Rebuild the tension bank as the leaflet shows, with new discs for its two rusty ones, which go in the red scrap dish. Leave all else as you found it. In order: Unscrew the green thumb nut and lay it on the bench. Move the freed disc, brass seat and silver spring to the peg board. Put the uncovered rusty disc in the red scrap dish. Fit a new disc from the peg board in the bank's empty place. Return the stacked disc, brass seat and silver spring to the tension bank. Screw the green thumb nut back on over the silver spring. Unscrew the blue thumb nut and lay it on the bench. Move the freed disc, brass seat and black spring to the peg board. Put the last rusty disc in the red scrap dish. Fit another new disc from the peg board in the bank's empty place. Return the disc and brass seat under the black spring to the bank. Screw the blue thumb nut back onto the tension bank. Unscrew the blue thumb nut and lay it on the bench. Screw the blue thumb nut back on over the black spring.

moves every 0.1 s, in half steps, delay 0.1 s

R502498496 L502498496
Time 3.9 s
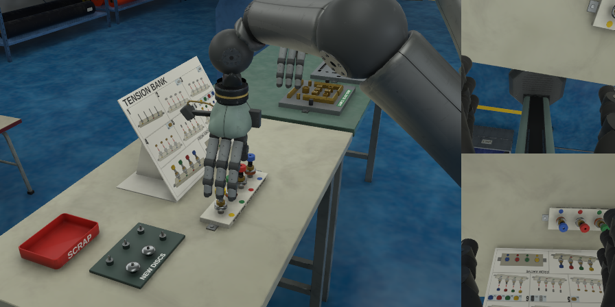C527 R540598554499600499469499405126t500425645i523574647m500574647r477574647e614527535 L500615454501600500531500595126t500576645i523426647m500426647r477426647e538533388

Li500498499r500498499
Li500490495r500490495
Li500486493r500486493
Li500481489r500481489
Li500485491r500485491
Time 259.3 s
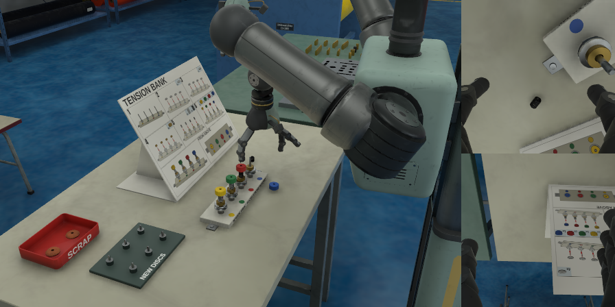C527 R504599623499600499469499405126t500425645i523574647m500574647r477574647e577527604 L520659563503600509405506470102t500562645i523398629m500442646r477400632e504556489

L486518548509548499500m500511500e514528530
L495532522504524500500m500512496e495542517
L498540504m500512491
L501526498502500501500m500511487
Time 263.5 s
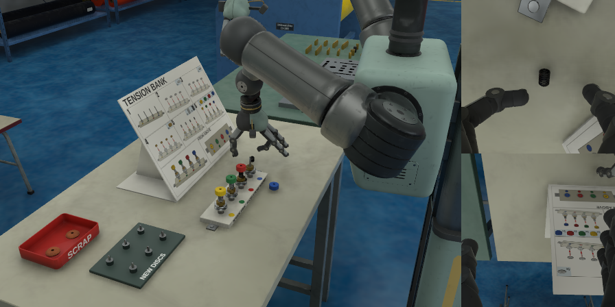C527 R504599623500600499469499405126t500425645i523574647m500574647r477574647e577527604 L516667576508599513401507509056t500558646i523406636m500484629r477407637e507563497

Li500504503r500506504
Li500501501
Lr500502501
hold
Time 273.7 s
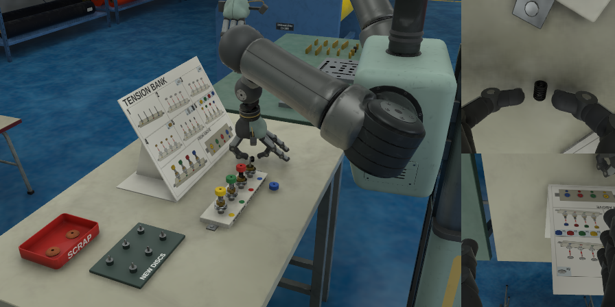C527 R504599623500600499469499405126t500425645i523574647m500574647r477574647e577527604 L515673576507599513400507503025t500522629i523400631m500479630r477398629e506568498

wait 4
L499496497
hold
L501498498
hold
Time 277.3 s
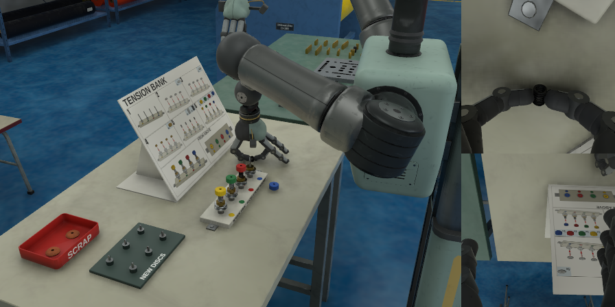C527 R504598623499600499469499405126t500425645i523574647m500574647r477574647e577527604 L515674576507599513400507503009t500516629i523400632m500489631r477398629e505571498

Lt500497499i500505504m500505498r500506505
Lt500497499i500504503r500506505
L501500498i500503502r500506505
Lm500505498r500507505
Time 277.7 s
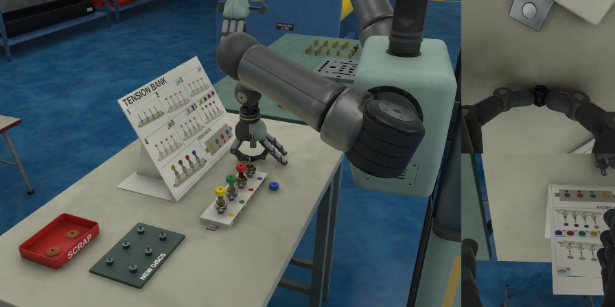C527 R504598623499600499469499405126t500425645i523574647m500574647r477574647e577527604 L515674576507599513400507503008t500516629i523406637m500490630r477404635e505571498

Lt500497499r500507504
L501500498
Li500502501r500505503
Lr500506503
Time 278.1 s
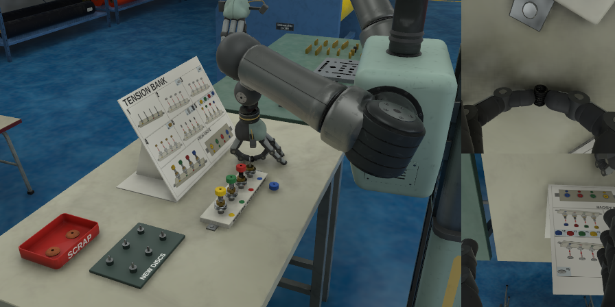C527 R504599623499600499469499405126t500425645i523574647m500574647r477574647e577527604 L515674576508599513400508503008t500516629i523407637m500490630r477412640e505572498

hold
hold
Le497512501
Le490528498
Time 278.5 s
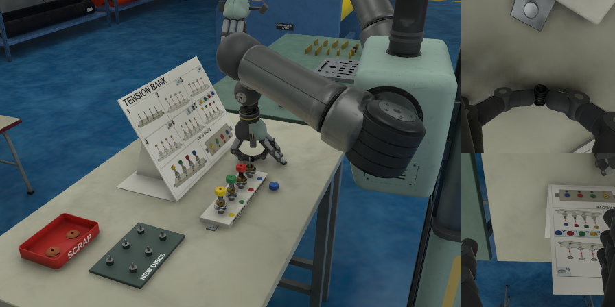C527 R504598623499600499469499405126t500425645i523574647m500574647r477574647e577527604 L515674576508599513400508503008t500516629i523408638m500490630r477417642e505572498

Le486540496
Le488542497
L501500498e492536499
L501494498
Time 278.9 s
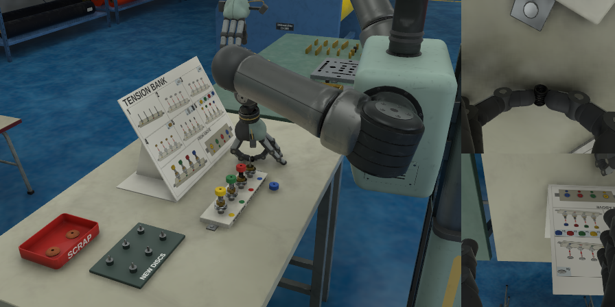C527 R504599623500600499469499405126t500425645i523574647m500574647r477574647e577527604 L515674576509599513400508503008t500516629i523409638m500490630r477417642e501580496

L499492497501506503500
L501492498501520503500
L502494496501532503500
L502496496501536503500
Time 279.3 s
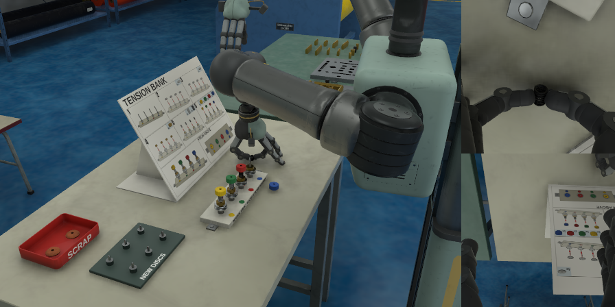C527 R504599623500600499469499405126t500425645i523574647m500574647r477574647e577527604 L515673576509599512401507513008t500516629i523413641m500490630r477418643e502579497

L501498498500534500500
L501498498500536500500
L502500496500536500500
L502500496500534500500
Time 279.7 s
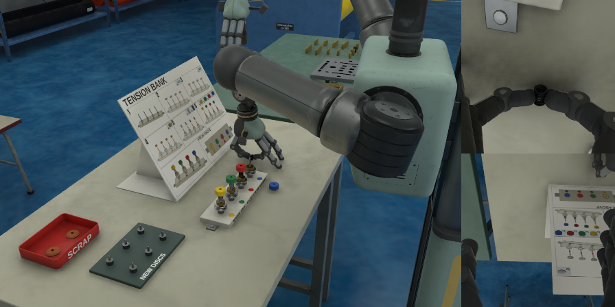C527 R504599623500600499469499405126t500425645i523574647m500574647r477574647e577527604 L515673576512599510409507540008t500516629i523413641m500490630r477418643e504577498

L502500496502534501500
L501502498502534501500e507512509
L501506498500528500500e504530510
L502506496
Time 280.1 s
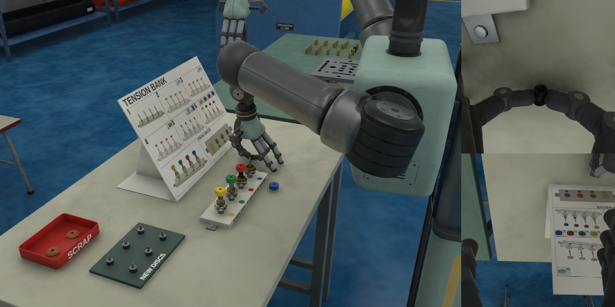C527 R504598623499600500469499405126t500425645i523574647m500574647r477574647e577527604 L515673576514599507422507562008t500516629i523412641m500490630r477418643e505579500

L502504496t500498499i500498499m500502499
L502504496501500503500t500499500i500501501m500501500
Lt500501500m500499500
Li500501501
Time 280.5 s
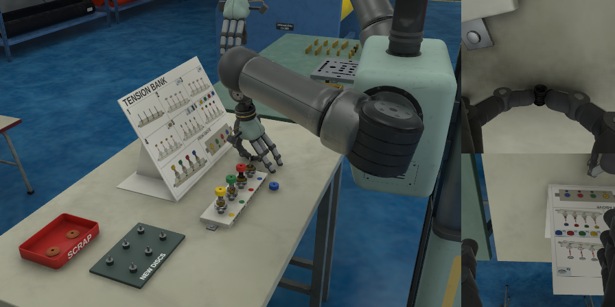C527 R504599623500600499469499405126t500425645i523574647m500574647r477574647e577527604 L515674576515599505424508564009t500516629i523410639m500489631r477418643e506579501

Lt500502500m500499500
Lm500499500
Lt500505500m500495500r500499499
Lt500506500i500498499m500491500r500490494
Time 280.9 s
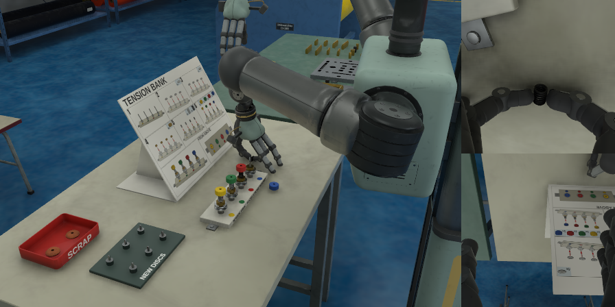C527 R504599623500600499469499405126t500425645i523574647m500574647r477574647e577527604 L515674576515599505424508564011t500517629i523410639m500488631r477418643e506580501

Lt500504500i500492494r500485491
hold
Lt500501500i500488490r500491494
Li500494495r500493495
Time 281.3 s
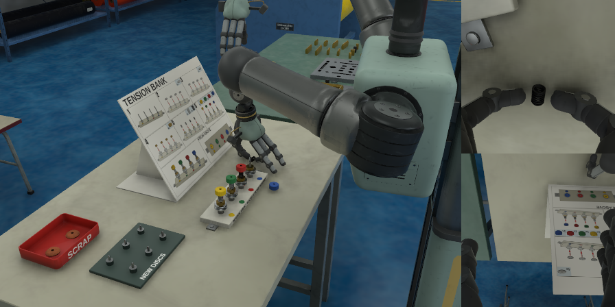C527 R504599623500600499469499405126t500425645i523574647m500574647r477574647e577527604 L515674576514599506424507564024t500522629i523403634m500480631r477404634e505580500

Li500496496
Lr500498498
Lr500498498
hold
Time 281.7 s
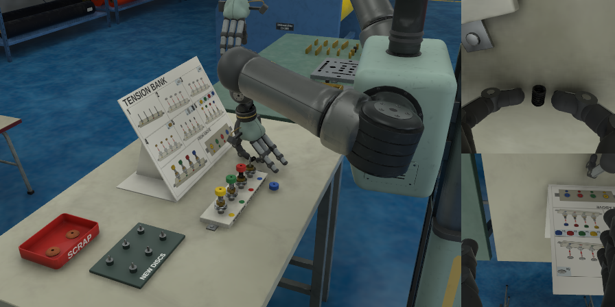C527 R504598623499600499469499405126t500425645i523574647m500574647r477574647e577527604 L515674576514599506424507564025t500522629i523400631m500479631r477399631e505580500

Lt500501501i500498498
L500494496506500496500
L499486491516498487500
L498484490523496481500i500497498
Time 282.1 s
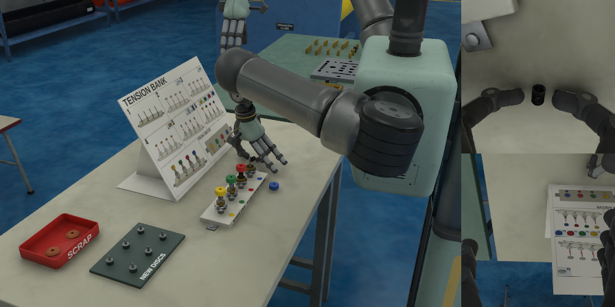C527 R504599623499600499469499405126t500425645i523574647m500574647r477574647e577527604 L515673576518598512424506564025t500523629i523402633m500479631r477399631e500580495

L497490492526496478500t500499500
L500496494527498477500i500496496
L503500497526498478500
L503500499522498483500
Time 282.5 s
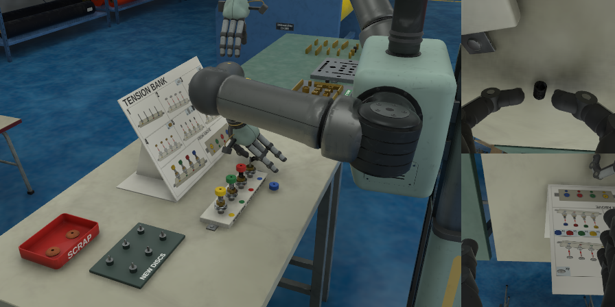C527 R504598623500600499469499405126t500425645i523574647m500574647r477574647e578527604 L515672575533589531423506564025t500522629i523399630m500479631r477399631e489588480

L501498498513498490500
hold
hold
hold
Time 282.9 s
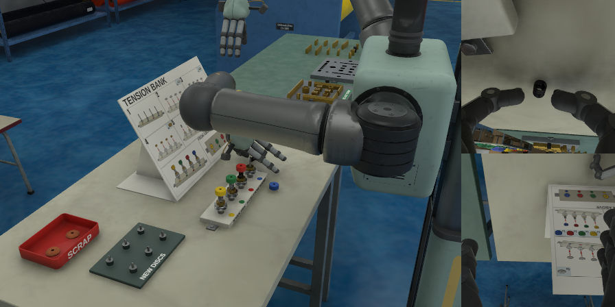C527 R504599623499600499469499405126t500425645i523574647m500574647r477574647e578527604 L515672575536586536423506563025t500522629i523398629m500479631r477399631e487590476

L502500496
L502502496
L502502496
L501502498
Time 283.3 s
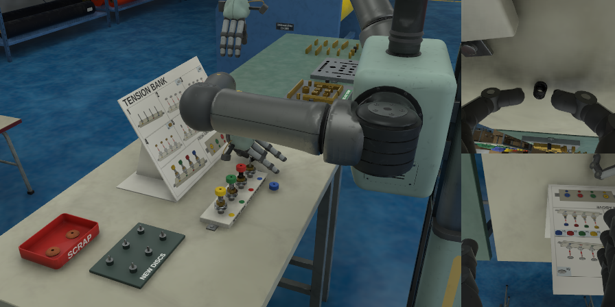C527 R504599623500600499469499405126t500425645i523574647m500574647r477574647e578527604 L515672575536586536423506563025t500522629i523398629m500479631r477399631e487591476

L501502498
L503504499
hold
L502502496
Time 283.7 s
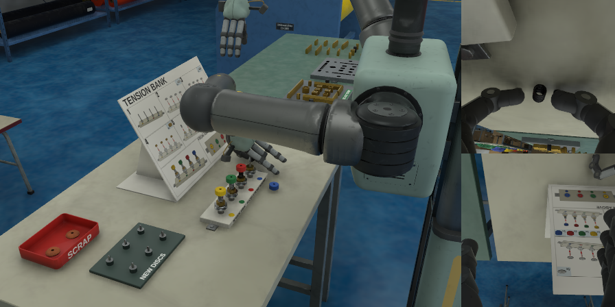C527 R504599623500600499469499405126t500425645i523574647m500574647r477574647e578527604 L515673575536586536423506563025t500522629i523398629m500479631r477399631e487591477

L500504496
L502504496i500501501
L502498496t500501500
hold
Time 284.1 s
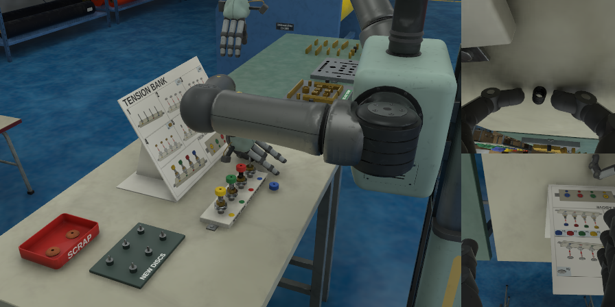C527 R504598623499600499469499405126t500425645i523574647m500574647r477574647e578527604 L515674575536586536423506563024t500522629i523397629m500479631r477399631e487592477

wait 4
Lt500498500i500500501m500502500r500498498
Lt500495500m500505500
Lm500505500
Lt500496500m500505500
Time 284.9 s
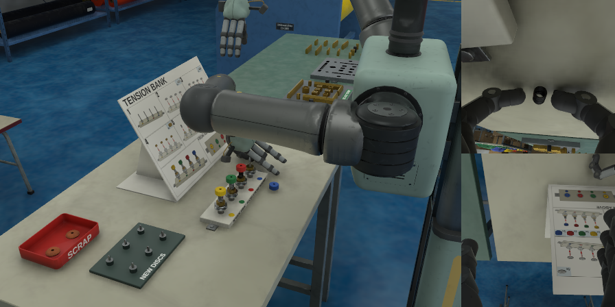C527 R504599623500600499469499405126t500425645i523574647m500574647r477574647e578527604 L515674575536586536423506563020t500520629i523397629m500482631r477400631e487592477

Lt500497500m500505500
Lt500497500m500505500
Lt500496500i500500499m500505500
Lt500496500m500505500
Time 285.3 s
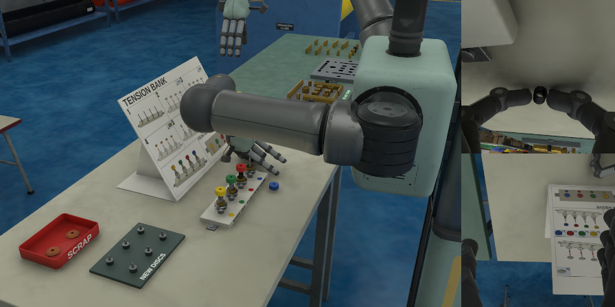C527 R504598623499600499469499405126t500425645i523574647m500574647r477574647e578527604 L515674575536586535423507563012t500517629i523398630m500487631r477400631e487591477

Lt500500499m500501499
Lt500499498i500501500m500504497r500499499
Lt500498497i500503503m500505496r500502502
Li500506505r500505504
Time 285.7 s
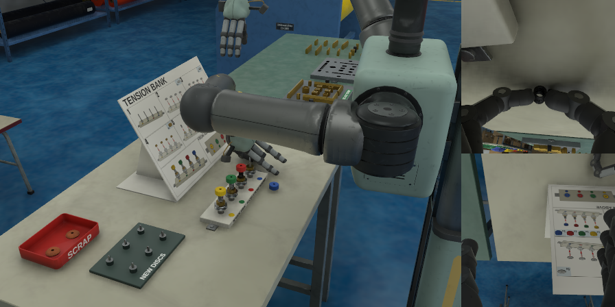C527 R504598623499600499469499405126t500425645i523574647m500574647r477574647e578527604 L515673575537586535423507563008t500515629i523399631m500490630r477400632e487591477

Lt500497499i500507506m500504499r500506504
Li500508506r500505504
Lr500506504
Lm500505498r500506504
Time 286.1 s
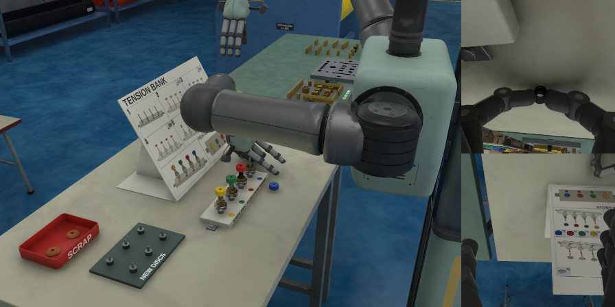C527 R504598623499600499469499405126t500425645i523574647m500574647r477574647e578527604 L515673575537586535423507563007t500515629i523401632m500490630r477406637e487591477

Lt500496498r500503502
Lr500503502
L500494500
L500486500
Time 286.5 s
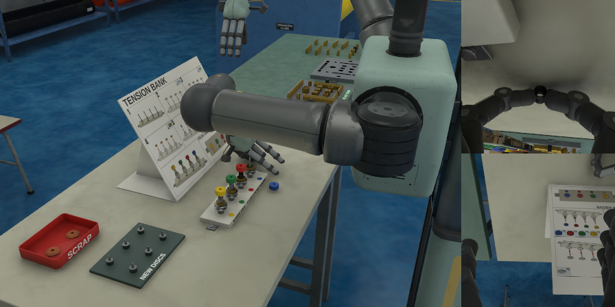C527 R504599623499600499469499405126t500425645i523574647m500574647r477574647e578527604 L515673575537586535423507563007t500515629i523401632m500490631r477412640e487591477

L501482498i500506505m500506497
L501480498t500497499i500507504m500505498
L501480498t500498499i500504503m500504498r500499499
L502480496i500501500r500498498
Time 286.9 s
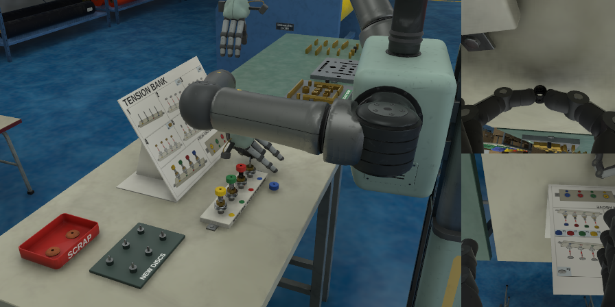C527 R504599623500600499469499405126t500425645i523574647m500574647r477574647e578527604 L515670575536586536423506563007t500515629i523410639m500490631r477413641e487589476

L502486496i500501500
Li500500499
hold
hold
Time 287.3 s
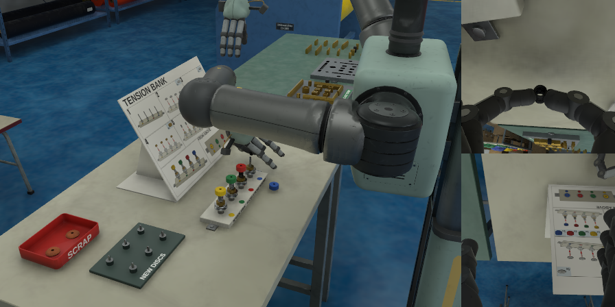C527 R504598623500600499469499405126t500425645i523574647m500574647r477574647e578527604 L515668575536586536423506563007t500515629i523411639m500490631r477411639e486588476

L503476497
L505452498i500499500r500499499
L506438496
L507434494499502502500
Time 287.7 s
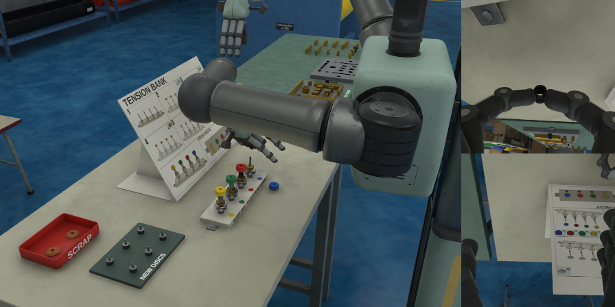C527 R504599623500600499469499405126t500425645i523574647m500574647r477574647e578527604 L515659575536586536423506563007t500515629i523409638m500490631r477410638e486584475

L506436492504510506500
L506442490510518513500
L506450485515530521500
L505454483518538529500
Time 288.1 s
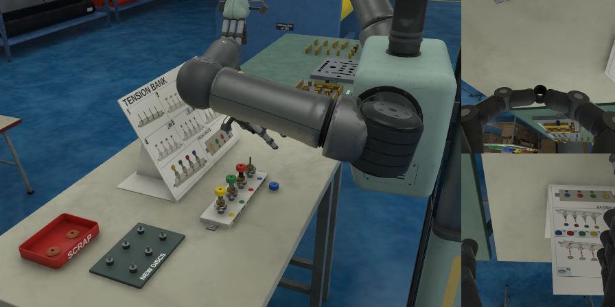C527 R504599623500600499469499405126t500425645i523574647m500574647r477574647e578527604 L516647573532587537432494573007t500515629i523409638m500490631r477410638e486575472

L505458483519542532500
L507460483520542530500
L505466483520540530500
L501472481522540531500i500502501m500505497r500501501
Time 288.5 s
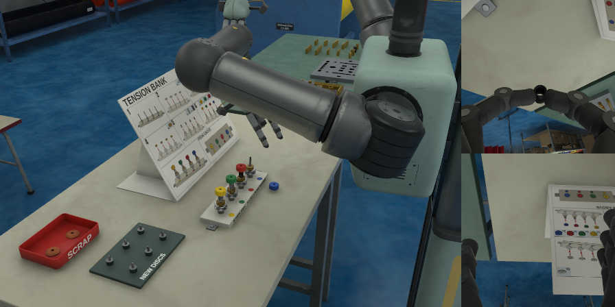C527 R504598623499600499469499405126t500425645i523574647m500574647r477574647e578527604 L517639570525588541458472586007t500515629i523409638m500490631r477410638e487567468

L502480479522542531500t500497499i500503502m500506497r500503502
L503488482522542531500i500505503r500504503e500474470
L502492484520540530500i500505503r500505503e501476472
L501492481519540532500t500496498i500505503r500505503e497486471
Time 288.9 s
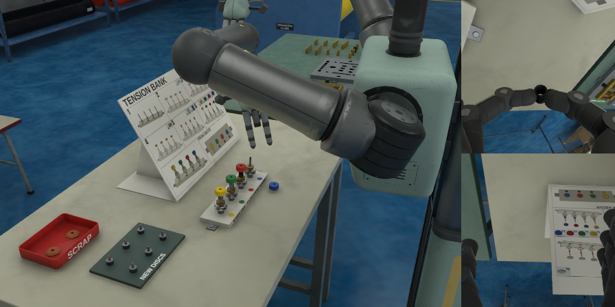C527 R504598623500600499469499405126t500425645i523574647m500574647r477574647e578527604 L517636567518586548495452587006t500515629i523413640m500491631r477413640e487561461

L501492481522540531500e493494465
L500496478522540531500
L499498476522542531500
L500498478520542530500
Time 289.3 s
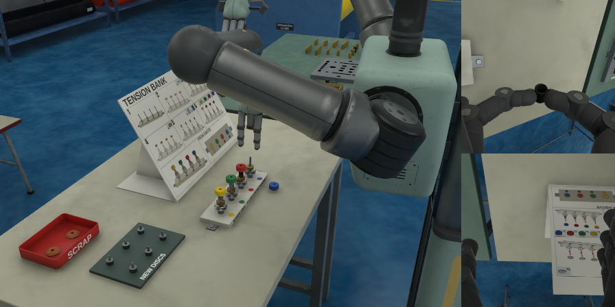C527 R504599623500600499469499405126t500425645i523574647m500574647r477574647e577527604 L517635563514580558539442571006t500515629i523417643m500491631r477417642e485558451

L500502480520540530500
L500502480519540532500
L498504480521542533500
L497504481522542531500
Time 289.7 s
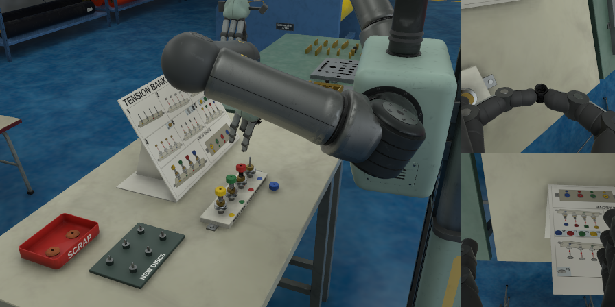C527 R504599623500600499469499405126t500425645i523574647m500574647r477574647e578527604 L516635560514575564567445549006t500515629i523417643m500491631r477417643e484559446

L496508479522542531500
L496512479520540530500
L496516479520540530500e494520467
L495516481521542533500
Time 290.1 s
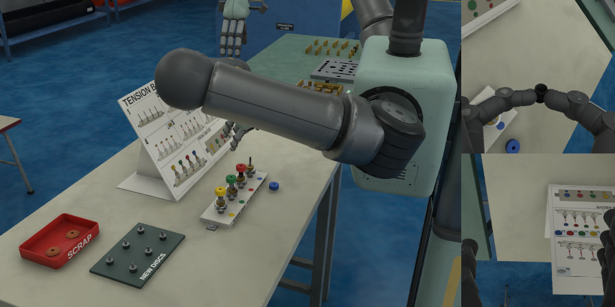C527 R504599623500600499469499405126t500425645i523574647m500574647r477574647e578527604 L515638555520567571591460512006t500515629i523417643m500491631r477417643e482564435

L493518480521542533500
L492520477522542531500
L492516482519536527500
L495510487516530524500e499510491
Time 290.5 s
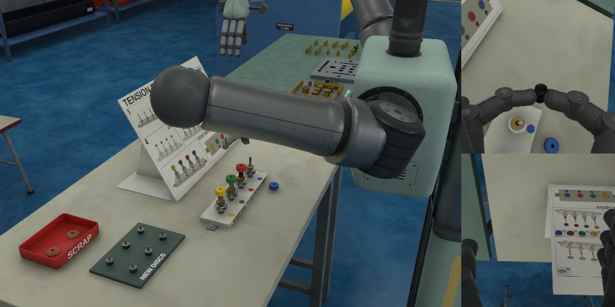C527 R504598623500600499469499405126t500425645i523574647m500574647r477574647e578527604 L514642552527561574596483479006t500515629i523417643m500491631r477417643e481569429

L501512492513528521500e512452522
L502518490511524515500e533392566
L498522488508518512500m500505497e550378599
L492526488505510509500t500498499i500499499m500503498r500499499e541426589
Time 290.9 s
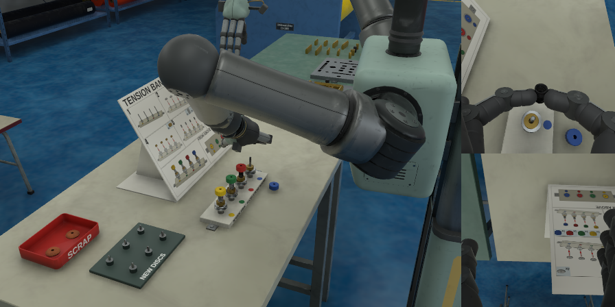C527 R504598623500600500469499405126t500425645i523574647m500574647r477574647e578527605 L514646550533559574592498461006t500515629i523417643m500491631r477417643e487551441

L494530493i500496498r500496498e517478557
L499520497500498500500i500495497r500495497
Li500495497r500495497
hold
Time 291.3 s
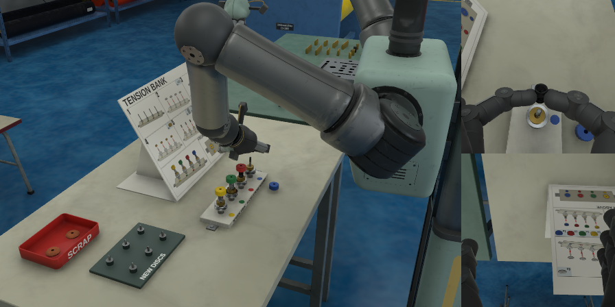C527 R503599623500600500469499405126t500425645i523574647m500574647r477574647e577527604 L512650549532559574592500460006t500515629i523412640m500491630r477412640e490548448

hold
Li500498499r500498499
hold
hold
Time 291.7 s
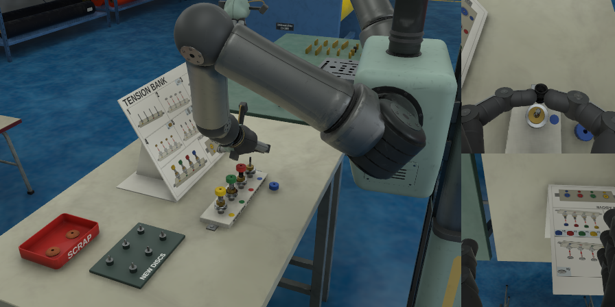C527 R504599623499600499469499405126t500425645i523574647m500574647r477574647e578527604 L513650549532559574592500460006t500515629i523410639m500491630r477410639e490548448

hold
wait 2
L502500496500498500500
L499500491498490499500e494506484
L498500488498484499500e490510472
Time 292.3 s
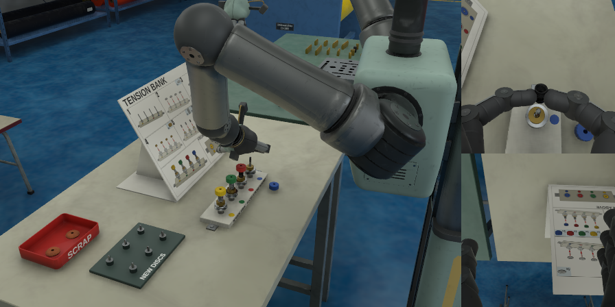C527 R504599623500600499469499405126t500425645i523574647m500574647r477574647e578527605 L513651549531559574592499462006t500515629i523409639m500491630r477409638e489548447

L497502486497482501500e490514472
L498504488496484500500e491516475
L499506491496488498500e489518480
L500508494498492499500e489520485
